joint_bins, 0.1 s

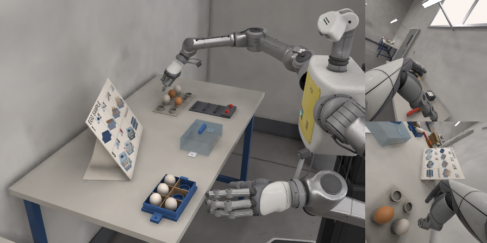R joints 59 79 -63 72 127 -48 -87, 716 -548 129, 42 -13 -90, 35 94 2, 30, tips 13 18 134, 16 82 136, 6 47 80, -11 43 71. L joints -48 60 45 135 14 -25 130, 430 577 373, 89 -37 -26, -44 -86 -27, 104, tips 9 10 133, 25 -112 135, 7 -113 135, -11 -113 131. Torso joints 740. Base. Camera 460 1280 936, 8 -87 -48, -100 -10 1

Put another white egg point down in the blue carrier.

126 124 129 116 131 126 121 73 128 128 128 128 128 128 128 128 128 128 128 128 128 128 128 128 128 128 128 255 128 128 128 128 128 128 128 128 128 128 128 128 128 128 128 128
